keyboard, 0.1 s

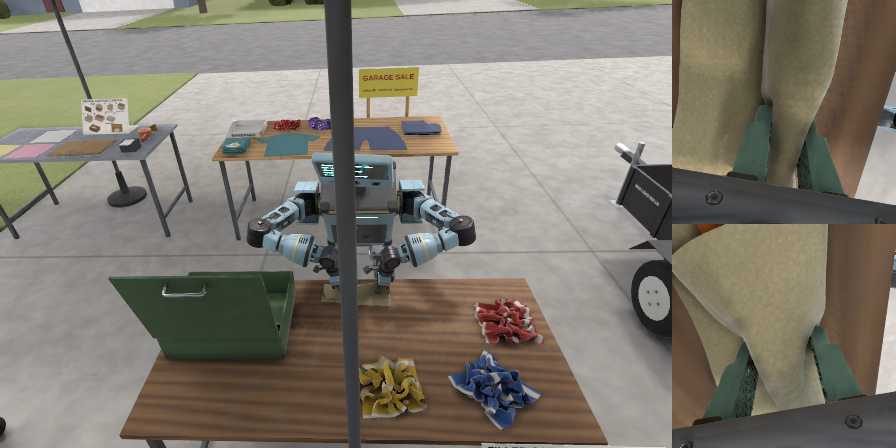R -25 1238 1323, 25 96 11, 4 -12 99, 40. L 126 1243 1318, -22 96 14, 6 -13 99, 19. Base. Camera 1265, -3 56 83, 100 5 0

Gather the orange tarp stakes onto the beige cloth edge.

R> r1 s2 i4 x9 L> r1 s2 i4 x9
